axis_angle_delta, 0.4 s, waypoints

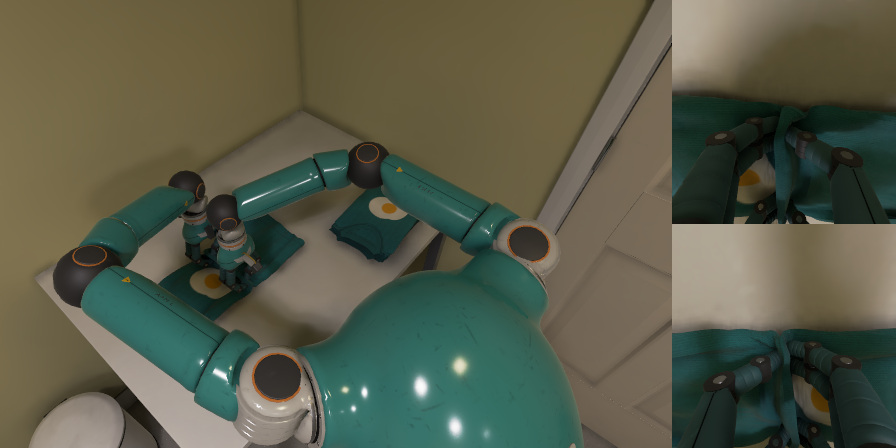R 472 164 798, 0 0 -100, -34 94 0, 2, tips 0 -9 142, 12 10 144, -12 10 144. L 580 209 798, 0 0 -100, 35 -94 0, 2, tips 0 9 143, 12 -11 144, -12 -11 145. Base. Camera -130 267 1646, 57 -34 -75, -50 -86 1

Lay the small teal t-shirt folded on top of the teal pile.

right position: 0.0 0.0 0.7; rotation: -0.23 0.11 0.97 0.8; gripper: 0.0; thumb: 0.0 1.8 -0.9; index: 0.0 -1.4 -0.6; middle: 0.0 -1.5 -0.6
left position: 0.0 0.0 0.7; rotation: -0.25 -0.40 0.88 0.9; gripper: 0.0; thumb: 0.0 -1.8 -1.0; index: 0.0 1.5 -0.6; middle: 0.0 1.5 -0.6
base: 0.0 0.0 0.0
